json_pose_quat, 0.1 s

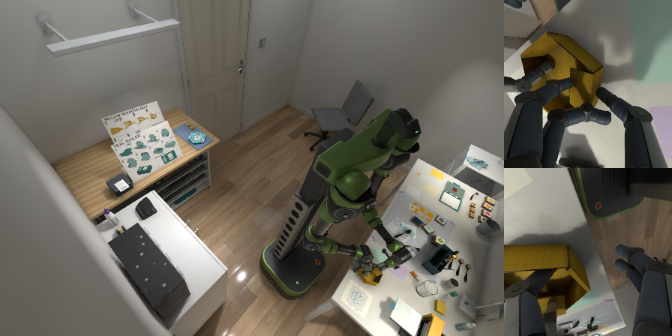R 340 51 790, -16 29 -94, -97 14 21, 80, tips 0 -49 145, 12 48 147, -12 48 146. L 442 126 800, -15 -35 -92, 36 85 -38, 8, tips 0 20 146, 12 -29 147, -12 20 110. Base. Camera 182 -910 2278, -44 48 -76, 65 75 10
{"right": {"position": [0.340, 0.051, 0.790], "rotation": [0.032, -0.632, 0.756, 0.168], "gripper": 0.080, "thumb": [0.000, -0.049, 0.145], "index": [0.012, 0.048, 0.147], "middle": [-0.012, 0.048, 0.146]}, "left": {"position": [0.442, 0.126, 0.800], "rotation": [0.041, -0.194, -0.961, 0.192], "gripper": 0.008, "thumb": [0.000, 0.020, 0.146], "index": [0.012, -0.029, 0.147], "middle": [-0.012, 0.020, 0.110]}, "base": [0.000, 0.000, 0.000]}

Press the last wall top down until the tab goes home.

{"right": {"position": [0.338, 0.050, 0.785], "rotation": [0.023, -0.630, 0.756, 0.176], "thumb": [0.000, -0.049, 0.146], "middle": [-0.012, 0.048, 0.147]}, "left": {"position": [0.441, 0.124, 0.797], "rotation": [0.030, -0.195, -0.970, 0.144], "gripper": 0.005, "thumb": [0.000, 0.019, 0.145], "index": [0.012, -0.027, 0.147]}}
